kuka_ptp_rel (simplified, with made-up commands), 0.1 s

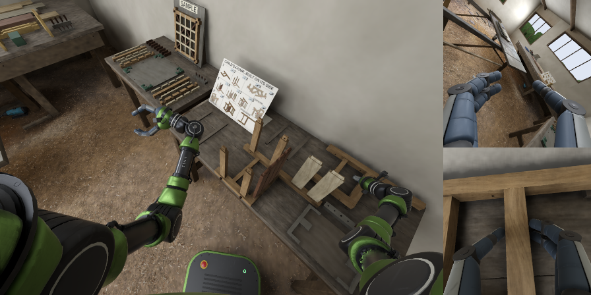R joints 48 27 51 53 -63 48, 577 -640 832, 45 -36 -82, -62 -78 0, 40, tips 0 -29 146, 12 28 147, -12 28 147. L joints -4 15 87 -106 -73 -146, 566 417 1142, -18 97 -16, 69 24 68, 51, tips 0 35 145, 12 -34 146, -12 -34 146. Torso joints 705. Base. Head 8 55. Camera 106 8 1700, 56 8 -82, 14 -99 0

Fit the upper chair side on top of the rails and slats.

R: PTP_REL {A1 -0.02, A2 0.09, A3 -0.27, A4 0.07, A5 0.12, A6 -0.13}
R: GRIP(29.2)
R: SET_thumb({thumb_x 0.0, thumb_y 2.3, thumb_z 0.0})
R: SET_index({index_x 0.0, index_y -2.2, index_z 0.0})
R: SET_middle({middle_x 0.0, middle_y -2.2, middle_z 0.0})
L: GRIP(51.9)
